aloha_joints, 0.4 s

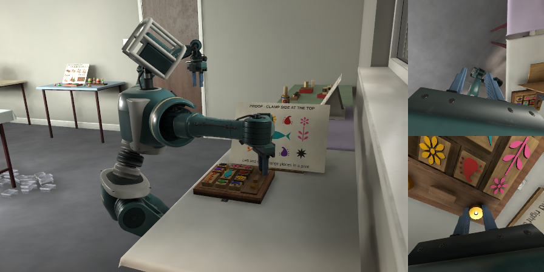R joints 95 65 -102 118 -91 82 64, 392 -275 45, -1 0 -100, 19 98 0, 27. L joints 136 59 -109 87 -68 112 -134, 427 371 324, 0 0 -100, 31 -95 0, 42. Torso joints 262. Base. Camera -380 -1307 580, 43 86 -29, 89 -45 -4
[2.381, 1.029, -1.902, 1.512, -1.179, 1.960, -2.333, 0.38, 1.654, 1.133, -1.786, 2.060, -1.597, 1.433, 1.120, 0.24, 0.262, 0.000, 0.000, 0.000]

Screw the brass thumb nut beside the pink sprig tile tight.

[2.384, 1.022, -1.900, 1.501, -1.177, 1.967, -2.336, 0.38, 1.671, 1.127, -1.793, 2.055, -1.591, 1.440, 2.033, 0.16, 0.258, 0.000, 0.000, 0.000]
